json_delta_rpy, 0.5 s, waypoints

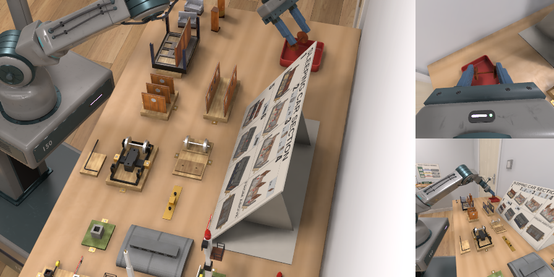R 594 512 91, 77 -11 -63, -14 -99 0, 52. Camera 1103 -671 1190, -36 52 -77, 83 55 -1

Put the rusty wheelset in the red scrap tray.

{"arm": {"position": {"x": 6.4, "y": 3.1, "z": -11.7}, "rotation": {"roll": 0.3, "pitch": -0.2, "yaw": 0.3}, "grip": 0.38}}
